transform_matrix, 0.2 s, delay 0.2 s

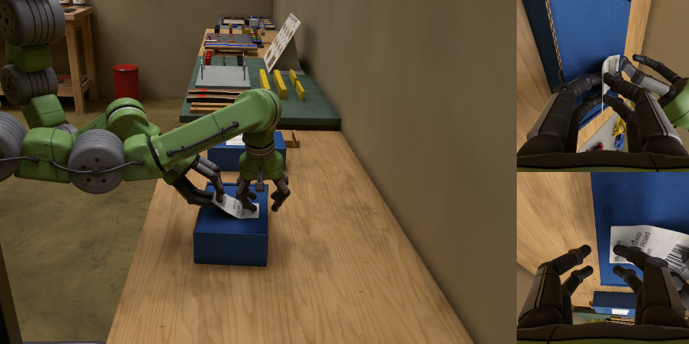R 616 -17 103, 11 32 -94, -99 8 -9, 31, tips 18 -24 147, 18 23 145, -18 24 146, -18 -24 147. L 511 -20 115, 74 -6 -67, 66 -5 75, 0, tips 19 5 146, 18 -5 146, -18 -5 146, -18 6 145. Base. Camera 531 -945 603, 7 91 -42, 100 -6 4
right matrix: -0.045 -0.993 0.110 0.616 -0.946 0.078 0.316 -0.017 -0.322 -0.089 -0.943 0.103; gripper: 0.031; thumb: 0.018 -0.024 0.147; index: 0.018 0.023 0.145; middle: -0.018 0.024 0.146; ring: -0.018 -0.024 0.147
left matrix: 0.076 0.664 0.744 0.511 0.997 -0.051 -0.056 -0.020 0.001 0.746 -0.666 0.115; gripper: 0.000; thumb: 0.019 0.005 0.146; index: 0.018 -0.005 0.146; middle: -0.018 -0.005 0.146; ring: -0.018 0.006 0.145
base: 0.000 0.000 0.000

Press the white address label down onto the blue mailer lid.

right matrix: -0.046 -0.993 0.108 0.616 -0.946 0.078 0.315 -0.017 -0.322 -0.087 -0.943 0.090; gripper: 0.033; index: 0.018 0.024 0.147
left matrix: 0.076 0.664 0.743 0.511 0.997 -0.051 -0.057 -0.021 0.000 0.746 -0.666 0.116; thumb: 0.019 -0.012 0.137; index: 0.018 0.019 0.132; middle: -0.018 0.017 0.133; ring: -0.018 -0.016 0.133
